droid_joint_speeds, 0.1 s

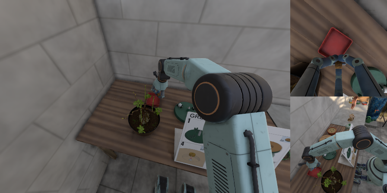R joints -25 35 73 -2 52 105, 562 277 107, 14 12 -98, 17 -98 -10, 16, tips 0 -8 146, 6 2 146, -29 17 146. Torso joints 198. Base. Camera 52 231 644, 64 17 -75, 26 -96 0

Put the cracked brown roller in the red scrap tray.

[-0.10, 0.13, -0.21, -0.14, 0.03, 0.47, 0.99, 0.000, 0.000, 0.000, 0.000, 0.000, 0.000, 0.000, 0.000, 0.000, 0.000, 0.000, 0.000, 0.00]
